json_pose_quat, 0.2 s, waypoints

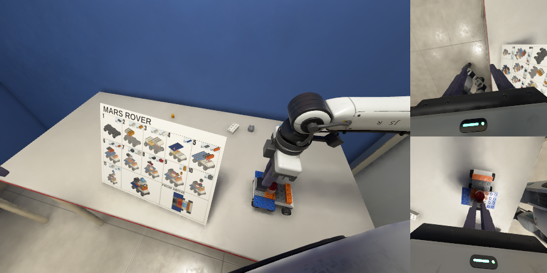R 326 -264 118, 1 1 -100, -87 49 -1, 13. L 358 331 308, 0 0 -100, 87 -50 0, 70. Base. Head -15 47. Camera 144 -19 565, 66 -18 -73, -26 -97 0
{"right": {"position": [0.326, -0.264, 0.118], "rotation": [0.007, -0.506, 0.863, 0.000], "gripper": 0.013}, "left": {"position": [0.358, 0.331, 0.308], "rotation": [0.002, 0.866, 0.501, 0.000], "gripper": 0.070}, "base": [0.000, 0.000, 0.000], "head": [-0.262, 0.821]}

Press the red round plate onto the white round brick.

{"right": {"position": [0.324, -0.267, 0.112], "rotation": [0.002, -0.505, 0.863, 0.000]}, "left": {"position": [0.360, 0.330, 0.308], "rotation": [0.001, 0.866, 0.501, -0.001]}, "head": [-0.260, 0.821]}
